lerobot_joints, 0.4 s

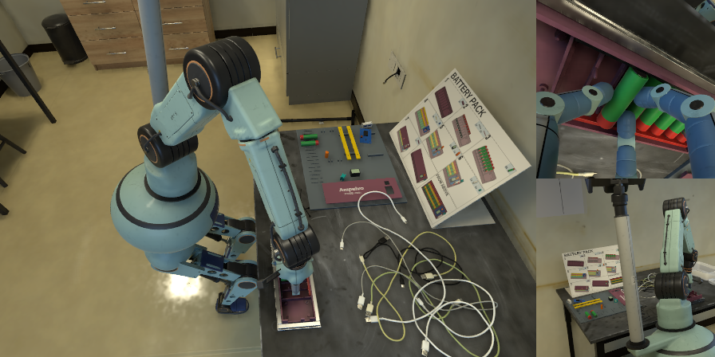R joints 49 27 115 23 41 -158, 263 -297 43, 1 17 -99, 0 99 17, 21, tips 0 -21 146, 13 10 144, -15 10 144. Torso joints 185. Base. Camera 213 -659 880, 1 64 -77, 100 -6 -5
{"j1.pos": 49.3, "j2.pos": 27.4, "j3.pos": 114.6, "j4.pos": 23.0, "j5.pos": 40.6, "j6.pos": -158.0, "grip.pos": 14, "thumb_x.pos": 0.0, "thumb_y.pos": -21.1, "thumb_z.pos": 146.3, "index_x.pos": 12.9, "index_y.pos": 9.5, "index_z.pos": 144.2, "middle_x.pos": -14.8, "middle_y.pos": 9.5, "middle_z.pos": 144.5, "t1.pos": 185.2, "forward.pos": 0.0, "left.pos": 0.0, "turn_left.pos": 0.0}

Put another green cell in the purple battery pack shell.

{"j1.pos": 49.3, "j2.pos": 27.4, "j3.pos": 114.7, "j4.pos": 23.0, "j5.pos": 40.6, "j6.pos": -158.1, "grip.pos": 17, "thumb_x.pos": 0.0, "thumb_y.pos": -23.4, "thumb_z.pos": 146.4, "index_x.pos": 15.1, "index_y.pos": 10.7, "index_z.pos": 144.4, "middle_x.pos": -16.8, "middle_y.pos": 10.7, "middle_z.pos": 144.5, "t1.pos": 185.2, "forward.pos": 0.1, "left.pos": 0.2, "turn_left.pos": 0.0}
